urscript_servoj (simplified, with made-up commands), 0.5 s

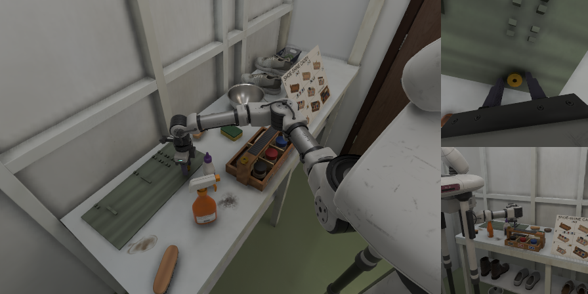R joints 37 90 -98 89 -90 82 11, 799 66 25, 1 0 -100, 65 -76 0, 46. Torso joints 683. Base. Camera 205 398 795, 53 -47 -70, -68 -73 -3
servoj([0.6521, 1.5674, -1.7074, 1.5468, -1.5744, 1.4295, 0.1876])
rq_move(149)
set_torso([0.683])
set_base([0.000, 0.000, 0.0000])

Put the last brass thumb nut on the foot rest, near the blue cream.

servoj([0.6544, 1.5730, -1.7028, 1.5497, -1.5698, 1.4339, 0.1875])
rq_move(255)
set_base([0.000, 0.000, -0.0004])
